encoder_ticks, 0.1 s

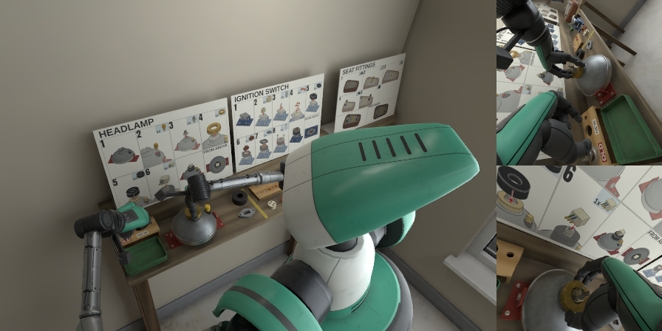R joints 72 17 -70 99 30 -114 97, 513 -27 102, 0 0 -100, 81 -58 0, 48, tips 14 15 124, 24 77 125, 5 77 125, -10 42 57, -22 42 51. L joints 58 50 -44 98 92 -67 -69, 552 158 128, 42 -7 -90, 8 100 -4, 18, tips 15 -24 124, 15 -70 126, 7 -43 74, -10 -40 66, -22 -39 59. Torso joints 253. Base. Camera -73 428 901, 49 -60 -63, -75 -66 5
2870,2242,1251,3173,2390,752,3156,48,14,15,124,24,77,125,5,77,125,-10,42,57,-22,42,51,2710,2620,1549,3162,3091,1280,1259,18,15,-24,124,15,-70,126,7,-43,74,-10,-40,66,-22,-39,59,253,0,0,2048

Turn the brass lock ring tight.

2878,2272,1255,3209,2405,792,3089,50,14,13,124,24,79,125,5,79,125,-10,42,57,-21,42,51,2710,2620,1549,3162,3091,1280,1260,18,15,-23,124,15,-70,125,7,-43,73,-10,-40,66,-22,-40,59,254,0,0,2048
